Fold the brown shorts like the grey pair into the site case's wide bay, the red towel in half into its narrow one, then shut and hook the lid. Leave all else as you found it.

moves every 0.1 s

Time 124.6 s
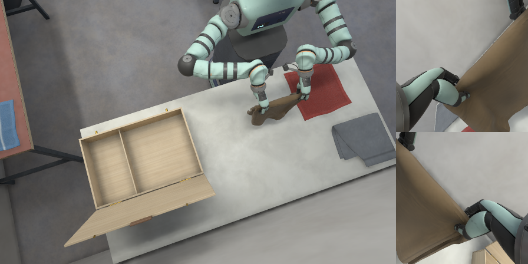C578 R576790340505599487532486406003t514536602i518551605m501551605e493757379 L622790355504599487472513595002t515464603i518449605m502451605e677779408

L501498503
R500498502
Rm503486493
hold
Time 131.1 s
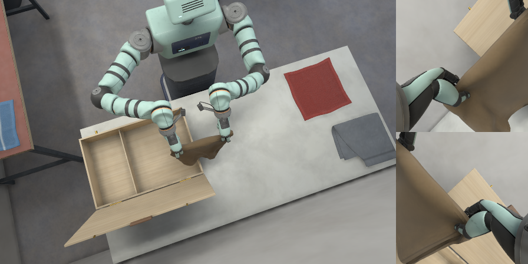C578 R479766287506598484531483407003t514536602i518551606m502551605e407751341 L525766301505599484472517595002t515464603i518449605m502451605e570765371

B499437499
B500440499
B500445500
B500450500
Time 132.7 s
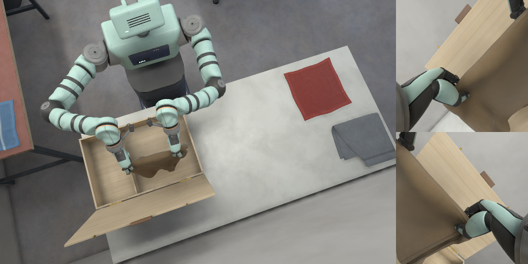C578 R435766273506598484531483406003t514536602i518551606m502551605e358751326 L480766287505599484473517595002t515464603i518449605m502451605e521765356

hold
hold
hold
hold
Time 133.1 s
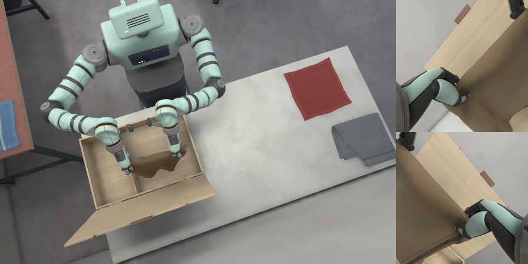C578 R434766273506598484531483406003t514536602i518551606m502551605e358751326 L480766287505599484473517595002t515464603i518449605m502451605e521765356

hold
hold
hold
hold
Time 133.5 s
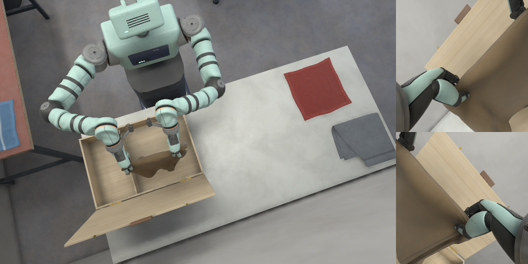C578 R434766273506598484531483406003t514536602i518551606m502551605e358751326 L480766287505599484473517595002t515464603i518449605m502451605e521765356

hold
hold
hold
hold
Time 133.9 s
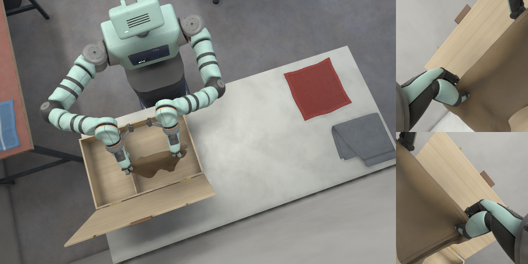C578 R434766273506598484531483406003t514536602i518551606m502551605e358751326 L480766287505599484473517595002t515464603i518449605m502451605e521765356

hold
hold
R502503498 L502503498
R504508493 L504508494
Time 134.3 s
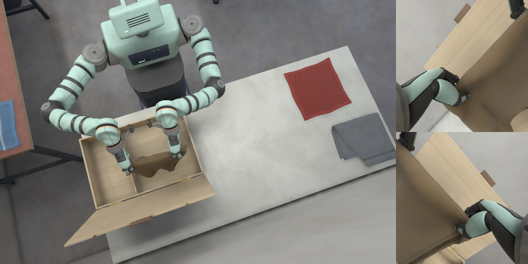C578 R435767272506598484531483406003t514536602i518551606m502551605e358752326 L480767286505599484473517595002t515464603i518449605m502451605e521766356

R506514488 L506515490500499500500
R507519486 L507519487
R507522486 L506522487499499500500
R505522488499501501500 L506522489499499500500
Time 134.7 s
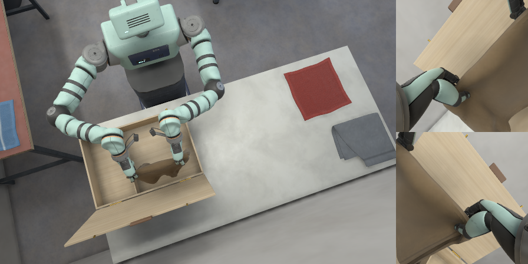C578 R437777265506599484531483406003t514536602i518551606m502551605e361757323 L482777279506599484471517594002t515464603i518449605m502451605e521770356

R504522491 L505523491
R504522493 L504523493499499500500
R503524495 L503524495
R502526495 L503525496
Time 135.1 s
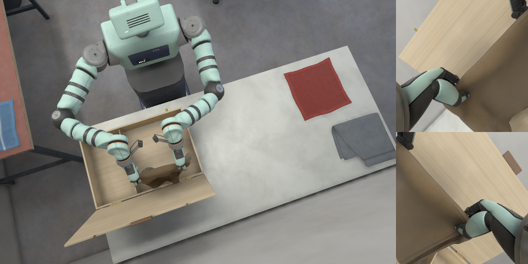C578 R439787261505599484530483406003t514536602i518551606m502551605e363763322 L484787276506598483470518594002t515464603i518449605m502451605e521776356

R502526496 L503526497
R502526498 L502527498
R500525503 L501525503
R498523508 L499523508
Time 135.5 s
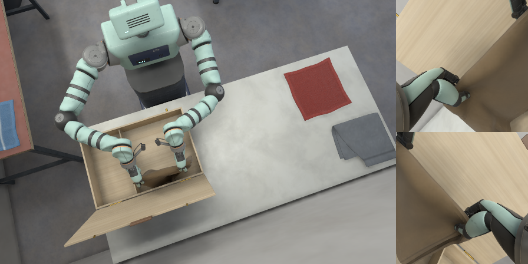C578 R439801260505599483530483406003t514536602i518551606m502551605e363770322 L484801275506598483470518594002t515464603i518449605m502451605e522783358

R496519514 L496520515
R494517520 L495517520
R493514524501500500500 L494514524501500501500
R493511526 L492511526e506512506
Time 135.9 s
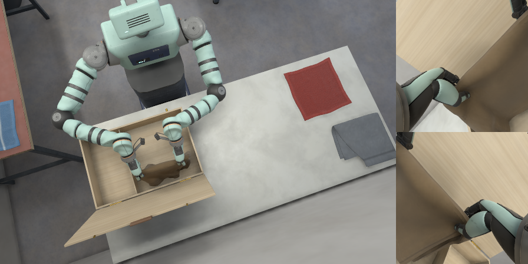C578 R436809269505599484530483406003t514536602i518551606m502551605e357773324 L481809283505599484470517594002t515464603i518449605m502451605e525791361

R493510526502500501500 L492511526502500501500
R492512525 L493512525
R493513524502500500500 L494513524502500500500
R493514523502500500500 L494514523502500500500
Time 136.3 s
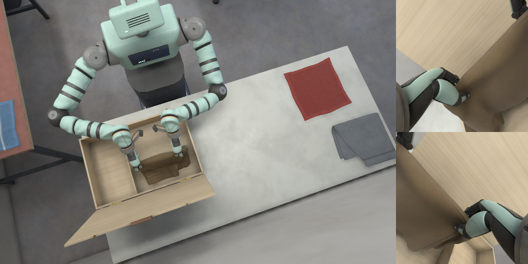C578 R433815279505599486530485406003t514536602i518551606m502551605e352775327 L478815294504599486470515594002t515464603i518449605m502451605e527797364

R494515522502500501500 L493515523502500500500
R494515522 L493516522502500501500
R493516522502500501500 L494516521502499501500
R494516521 L494516521
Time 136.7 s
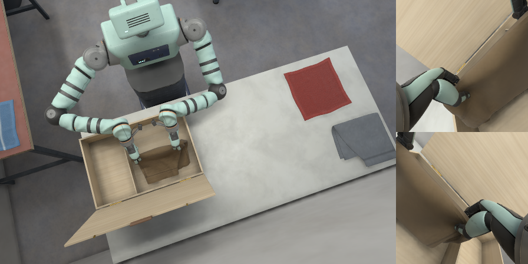C578 R430823289504599489530488406003t514536602i518551606m502551605e348777330 L475823303504599488469512594002t515464603i518449605m502451605e528804367

R494517520502500501500 L494517521502500500500e502512508
R494518521 L495518521e502511508
R494518520 L495519520502500501500
R494519519502500501500e496507504 L495519519502500501500
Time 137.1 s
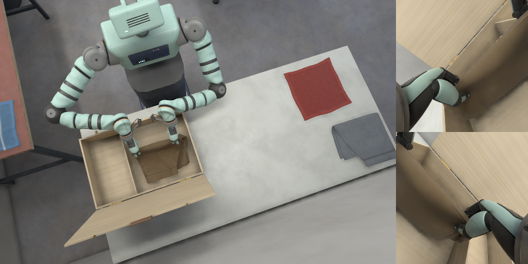C578 R427831296503599490530489405003t514536602i518551606m502551605e345781332 L473831311503599490470510595002t515464603i518449605m502451605e528810371

R495519518e497507503 L495519519502500500500
R495520518502501500500 L495520518502500500500
R495521518502500500500 L495521517502500501500
R496520516502500501500 L495520516502500501500
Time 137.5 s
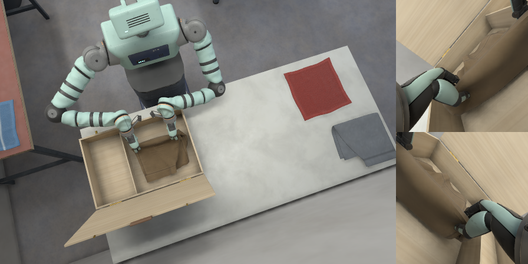C578 R425842305502600493530493405003t514536603i518551606m502551605e343785335 L470842319502600493470507595002t515464603i518449605m502451605e528817376

R497516513 L496516513
R498511509501500501500 L498512510501500501500
R499505505
L500501502501500500500
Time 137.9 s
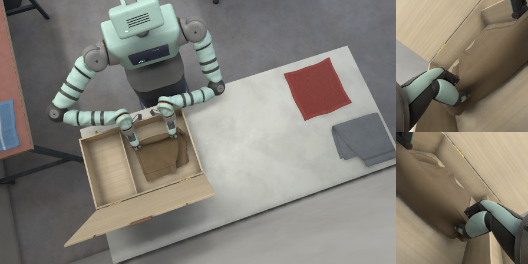C578 R424846308501600495530495405003t514536603i518551606m502551605e342789336 L469846322501600495470505595002t515464603i518449605m502451605e528820378

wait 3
L501498502
hold
R501499501
hold
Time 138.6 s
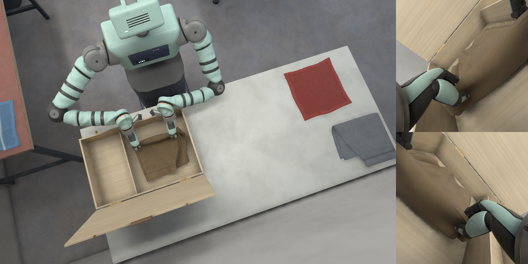C578 R424847307501600495530495405003t514536603i518551606m502551605e343789336 L469846322502600495470505595002t515464603i518449605m502451605e528820378

hold
R500498501
hold
R501494500 L501494500499500500500
R501487499 L502487498499501500500e503492495
R502478496499500499500 L503478496499502500500
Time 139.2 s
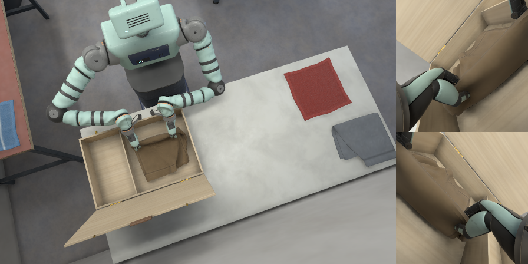C578 R424844307501600495530495405003t514536603i518551606m502551605e342788335 L469844322502600495470506595002t515464603i518449605m502451605e528818377

R504470492498500499500 L503470493498503499500
R504466490498500499500 L504466490498503499500
R504465489498500499500 L505465489498504500500
R505466488497500500500 L505467488497504500500
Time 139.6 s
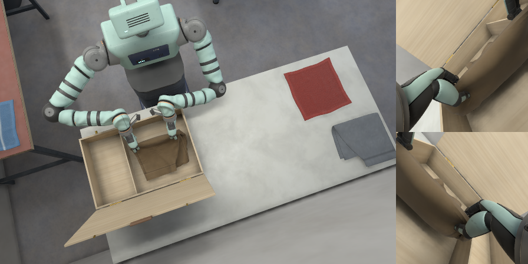C578 R425833303503600492530492405003t514536603i518551606m502551605e342780334 L470832318502600492474508596002t515464603i518449605m502451605e529813373

R506467487497500500500 L506468487497503499500e505480488
R506469486498500499500 L506469486498503499500
R506470485498500499500 L506470485498504499500
R506471484497500499500e507486495 L506471484497504500500
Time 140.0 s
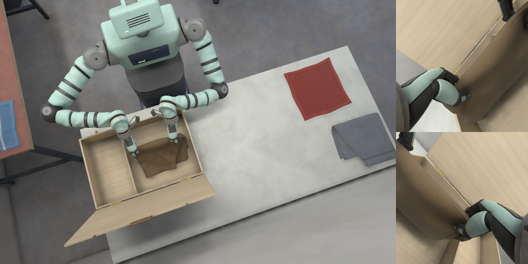C578 R428818295504599489530488405003t514536603i518551606m502551605e344774332 L473818310503599489481512597002t515464603i518449605m501451605e530804368

R506472483 L507472484497504500500
R507473482498500500500 L508473483498505500500
R507474481 L508474482498506500500
R508475480499500499500 L508475480498506500500
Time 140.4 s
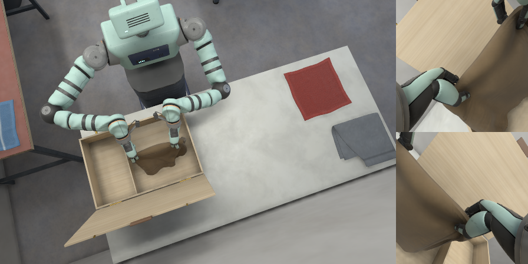C578 R430807286504599486530486406003t514536603i518551606m502551605e348769329 L476806301502599486489514598002t515464603i518449605m501451605e532797365

R508476478498500499500 L509476478499506500500
R508477476 L510477477499506500500
R509478475 L510478476498506500500
R509478474 L511479475498507500500
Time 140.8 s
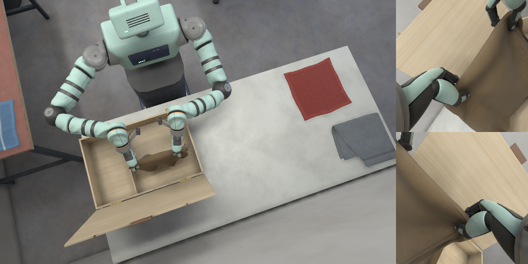C578 R434797275505599485530485406003t514536603i518551606m502551605e353767326 L479797290500599484498516599002t515464603i518449605m501451605e531790363

R509479473498500500500 L512479474498507500500
R508483476 L510482476498505500500
R506487481498501499500 L508487482499504500500
R504491489 L505492489499503500500
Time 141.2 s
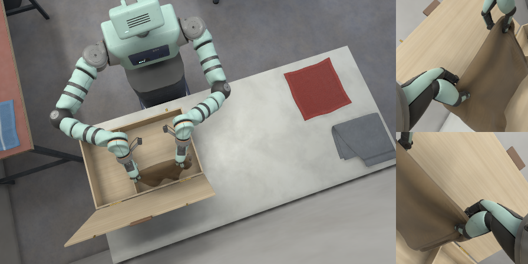C578 R437791265505599484530484406003t514536603i518551606m502551605e360765323 L483791280499599483506517598002t516464603i518449605m501451604e529783360

R502494497 L503495497
hold
Lt503467478
hold
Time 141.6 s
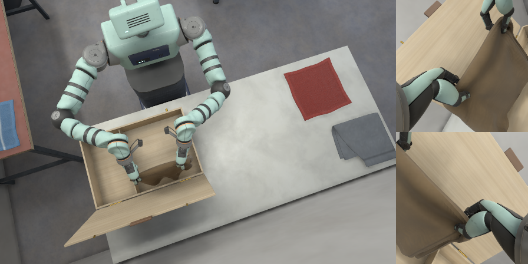C578 R438789263505598483530483406003t514536603i518551606m502551605e361765322 L484789278499598483508517598001t516464603i518449606m501451604e529783360

hold
hold
hold
hold
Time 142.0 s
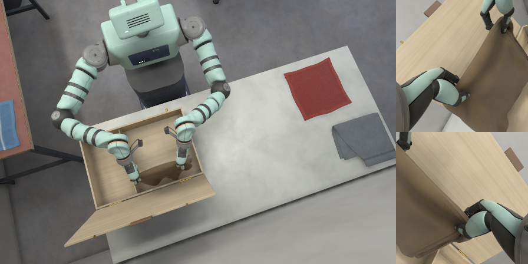C578 R438790263505598483530483406003t514536603i518551606m502551605e361765322 L484789278499598483508517598001t516464603i518449606m501451604e529783360

hold
hold
hold
hold
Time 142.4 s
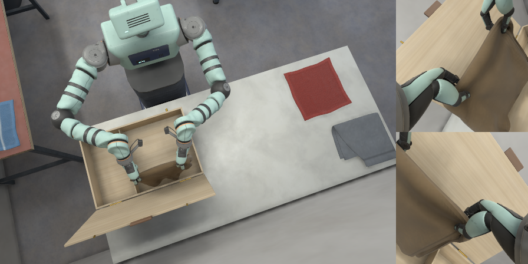C578 R438790263505598483530482406003t514536603i518551606m502551605e361765322 L484789278499598483508517598001t516464603i518449606m501451604e529783360

hold
hold
hold
hold
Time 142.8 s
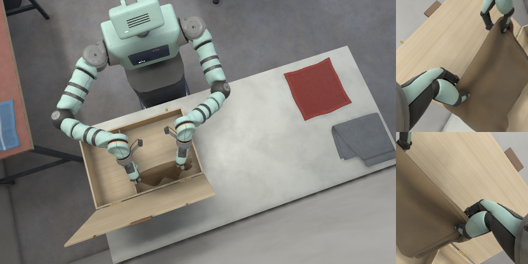C578 R438790263505598483530482406003t514536603i518551606m502551605e361765322 L484789278499598483508517598001t516464603i518449606m501451604e529783360

R502501495 L502501496
R504505489499500500500 L504505489499500500500
R505510485 L505510484
R505513483498500499500 L505514483498500500500
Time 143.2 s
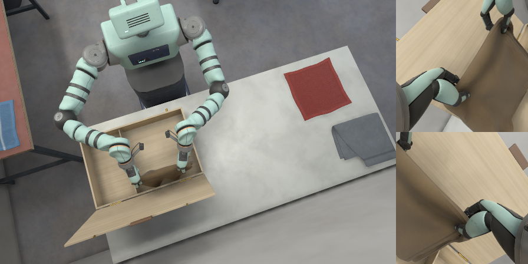C578 R439793258505598483530482406003t514536602i518551606m502551605e364767321 L485792273498598482508518598001t516464603i518449606m501451605e527783359

R505515486 L505516487
R503517492498500500500 L503517492498500500500
R501519499498500500500 L501519499498500500500
R500520504 L500521504
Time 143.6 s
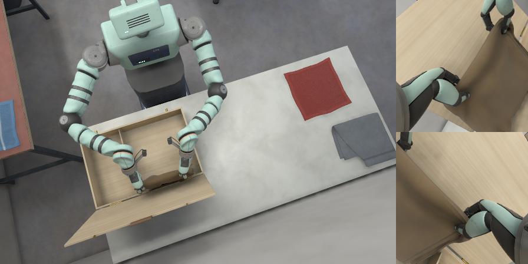C578 R440801253506598481530480407003t514536602i518551606m502551605e366773321 L486801268498598480508520598001t516464603i518449606m501451605e526787360

R499520507 L499521508
R497519510 L498521510
R496516514 L497521513
R495513517 L495519517
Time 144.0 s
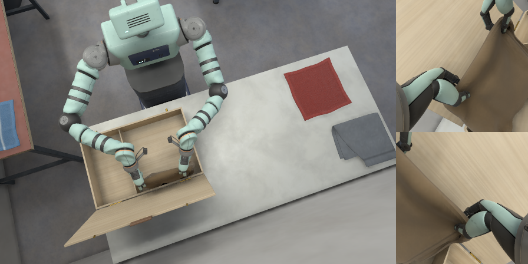C578 R439810257506598480530479407003t514536602i518551606m502551605e363777322 L485811272498598479507521598001t516464603i518449606m501451604e528794363

R494508519 L494511520
R494503521 L494504521500499500500
R493499523 L494501523500498500500
R493498524e487495505 L493499524
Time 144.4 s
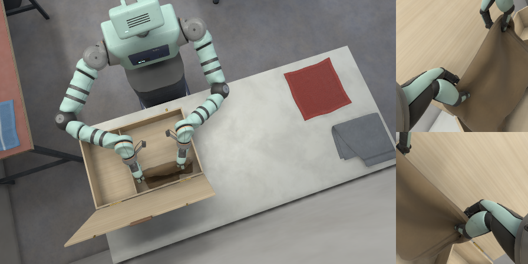C578 R436813266506598480530479407003t514536602i518551606m502551605e357778325 L482815280499598479506521598001t516464603i518449606m501451605e530800367

R493498525 L493498525500499500500
R492498525 L493498525500498500500
R492499525 L492500525501497500500
R492499524501500500500 L492501525502497500500e501505504
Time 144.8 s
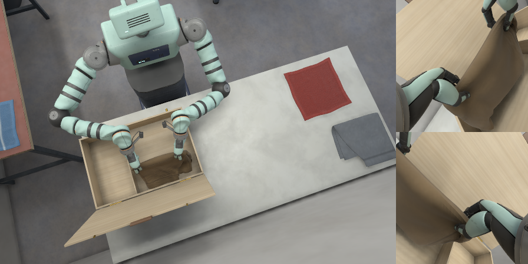C578 R433813276506598480530479407003t514536602i518551606m502551605e351776328 L479815291499598479503521598002t516464603i518449606m501451605e532805370

R493501524502500501500 L493502524502497500500
R493503524502500501500 L493502524502497500500
R493504523502500500500 L493504524502497500500
R493505522502500500500 L493505522502497500500
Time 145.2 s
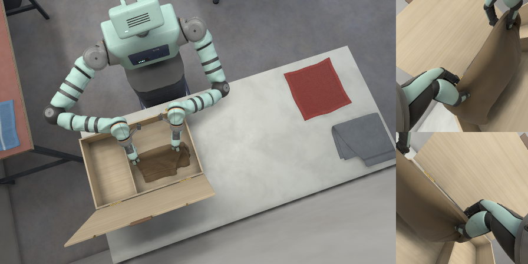C578 R430815285505598482530481406003t514536602i518551606m502551605e346776330 L476817300500598481499519598002t515464603i518449606m501451605e532808372

R494507521502500501500 L494507521503496500500
R494509520503500501500 L494508520503496500500
R494513520503500501500 L494510520503496500500
R495515519503500501500 L495512519503496500500
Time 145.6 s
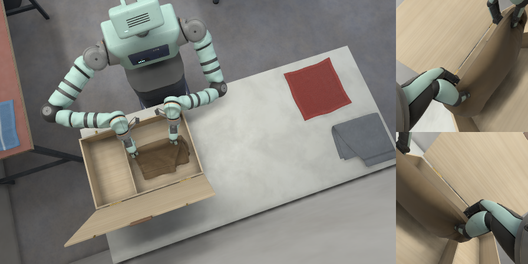C578 R427819294505599485530485406003t514536603i518551606m502551605e343777333 L473821309501599485493515599002t515464603i518449605m501451605e529813374

R495516518503500501500 L496514518503496500500
R495517516503500501500 L495514516503496500500
R496518515502500501500 L496515515503496500500
R497518514502500501500 L497516514503496500500
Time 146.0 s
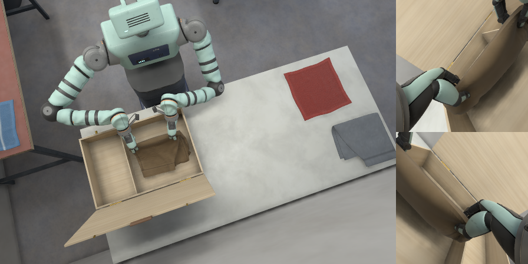C578 R425829302503599490530489405003t514536603i518551606m502551605e341780335 L471829317501599490486510599002t515464603i518449605m501451605e526819378

R497518512502500501500 L497518512502496500500e498509507
R497519511502500501500 L497520511502496500500e499509507
R497521510502500501500 L498521510502495500500e498510508
R498521509502500501500 L498521510502496501500
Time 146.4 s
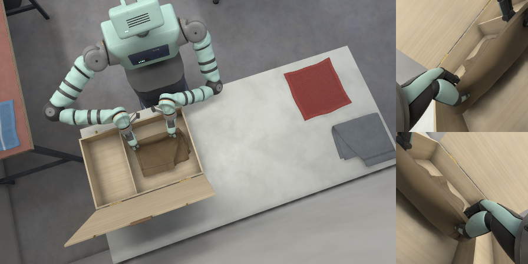C578 R423838307502600493530493405003t514536603i518551606m502551605e341786336 L469838322502600493480507598002t515464603i518449605m501451605e525824381

R498516507 L499517507502497501500
R499511505501500500500 L500512505501497500500
R500506503 L500506503
hold
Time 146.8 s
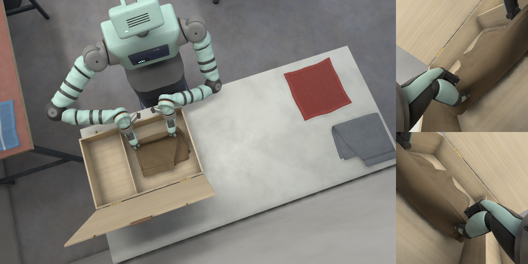C578 R423845309502600495530494405003t514536603i518551606m502551605e341789337 L469844324501600495476506597002t515464603i518449605m501451605e524826384

hold
hold
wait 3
R499500504501500501500 L499501505502499500500
R498503507503500501500 L498503508503498501500
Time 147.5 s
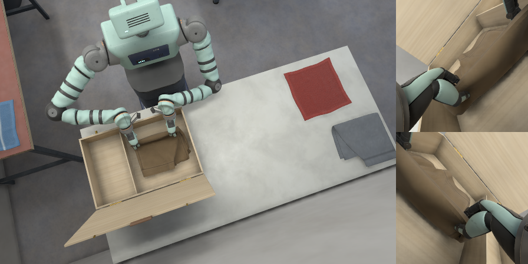C578 R423845309502600495530495405003t514536603i518551606m502551605e341789337 L469845324501600495476505597002t515464603i518449605m501451605e523827384

R499504506503500501500 L499504507502497501500
R500505503502500501500e502500498 L500505504502497500500
R500507501e503501498 L501507501502498500500
R501507500501500500500 L501508500502499501500
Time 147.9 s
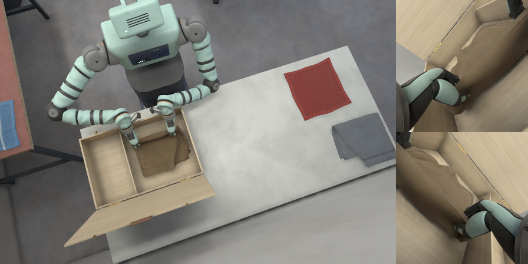C578 R422848311500600499531499405003t514536603i518551606m502551605e341790337 L468848326501600499472501596002t515464603i518449605m501451605e522829385

R501504500 L501504500
L501500501500499500500
hold
hold
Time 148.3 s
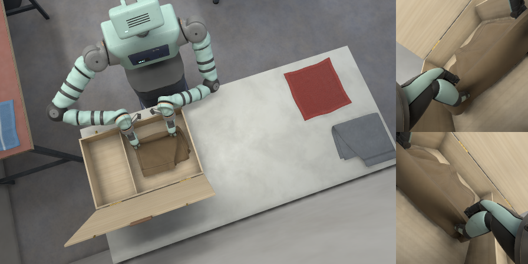C578 R422850310500600499531499405003t514536603i518551606m502551605e341790337 L468849326500600500471500596002t515464603i518449605m501451605e522829386

Rt504531480i499474486m502486493 Lt503468480i498526486m503512494
Rt503526486i499478490m502488495 Lt502474486i498522490m502509496
R500498501501500501500t502524488i499480491m502489495 Lt501477489i498520492m501508497
Rt501517493i500484494m501492497 Lt500484493i499515494m500506497
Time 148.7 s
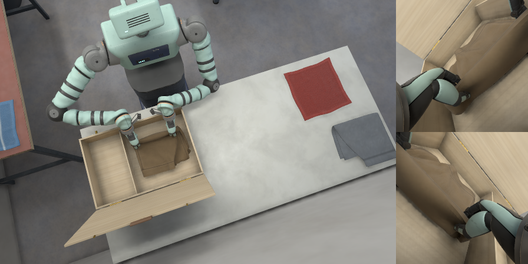C578 R422849310500600500531500405003t515535603i518551606m503551605e341790337 L468849326500600500471500596003t516466604i522451605m503450606e522829386

Rt499504498i500493497m501496498 Lt498496499i497506498m501502499
Rt498494501i499499499m500499499 Lt497505501i496499500m501500500
Rt498493501 Lt497506501i498499500m500499500
Rt498494501i499500500 Lt498505500i499499499
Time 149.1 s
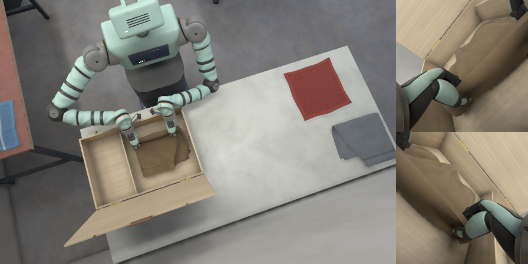C578 R422849310499600500531500405010t513528604i518550605m503551605e341790337 L468849326500600500471500596010t513472605i518449606m503449606e522829386

Lt498503500
Rm501500500 Li499500500
Rt499496500i500503500m501504500 Lt499503500i500497501m500497500
Rt499496500 Lt500504499i500497500
R501498501 Lt500503499
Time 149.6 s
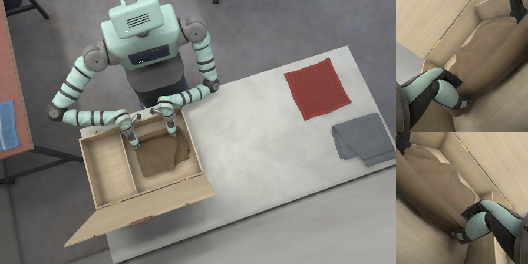C578 R422849310499600500531500405016t512524605i517552605m504552605e341790337 L468849326500600500471500596015t512475605i518448606m503448605e522829386

Rt500500499 Lt501500500i500499500
Rt501499499i500504500m499503500 Lt501501500i500497500m500497500
Rt501499500 Lt501502500i500496500m500496500
Li500497500
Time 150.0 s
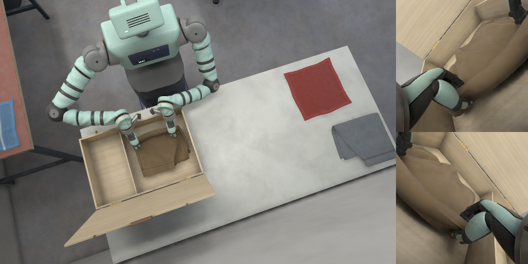C578 R422849310499600500531500405022t513522604i517556605m503556605e342790337 L468849326500600500471500596021t513478604i518444605m503444605e522829386

Lt500501500
Rt500497500i500503500m500503500 Lt500502500i500497500m500497500
Rt500496500i500504500m500504500 L501498501t500503500i500496500m500497500
Rt500497500
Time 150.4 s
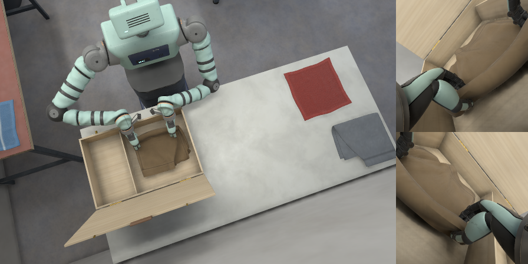C578 R422849310499600500531500405029t513519604i517560605m503560605e342790337 L468849326500600500471500596028t513481604i518440605m503440606e522829386

L500498501
Rt500498500i500502500m500503500 Lt500503500i500498500m500498500
Rt500496500i500503500m500504500 Lt500504500i500497500m500496500
Ri500503500 L501498501i500497500
Rt500498500
